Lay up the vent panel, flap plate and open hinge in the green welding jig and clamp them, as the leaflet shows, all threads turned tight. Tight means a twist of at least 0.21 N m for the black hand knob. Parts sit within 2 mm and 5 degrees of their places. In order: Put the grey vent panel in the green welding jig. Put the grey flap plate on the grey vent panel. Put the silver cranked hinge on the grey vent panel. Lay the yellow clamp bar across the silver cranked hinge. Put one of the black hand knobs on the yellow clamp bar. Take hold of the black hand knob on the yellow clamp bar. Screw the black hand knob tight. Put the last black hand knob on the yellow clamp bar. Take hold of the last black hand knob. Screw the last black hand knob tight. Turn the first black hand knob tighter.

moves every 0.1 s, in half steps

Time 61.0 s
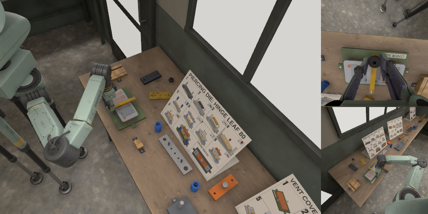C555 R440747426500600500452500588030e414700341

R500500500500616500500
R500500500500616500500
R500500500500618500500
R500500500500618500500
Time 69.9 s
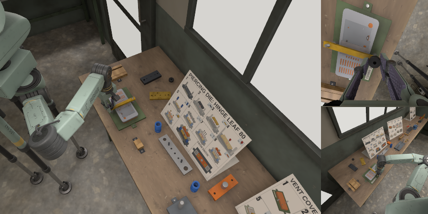C555 R440748426500600500426500433030e408682342

R500500500500616500500
R500500500500618500500e486458509
R500500500500590500500
R500500500500542500500
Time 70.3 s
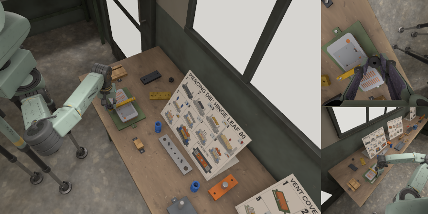C555 R440748426500600500400500507030e406676343

hold
hold
R500500500500500500510
R500500500500500500507
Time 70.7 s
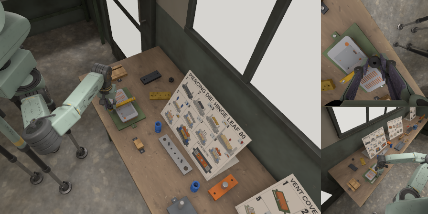C555 R440748426500600500401500512030e405675343

hold
hold
R500500500500490500500
R500500500500450500500
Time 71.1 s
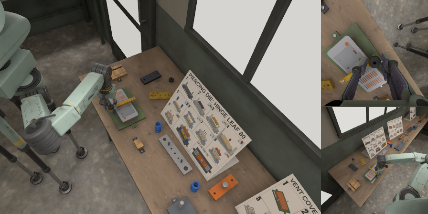C555 R440748426500600500400500509037e405676343

R501500501500408500500
R501500501500390500500e521552493
R500500500500384500500
R500500500499384501500
